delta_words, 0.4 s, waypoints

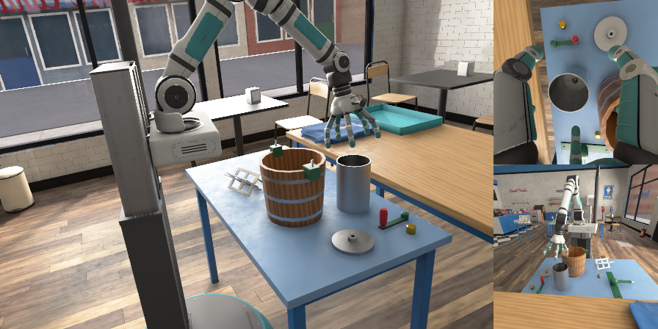R 321 402 1167, 17 97 -17, -82 24 52, 152, tips 0 -84 147, 80 -26 147, 49 68 147, -50 68 147, -80 -26 147. Base. Camera 1412, -4 37 93, 100 10 0

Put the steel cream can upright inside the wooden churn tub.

R right 18 down 42 away 46 tipaway 11 cw 9 tipleft 9 close 1t500500500i500500500m500500500r500500500l500500500 B500500500
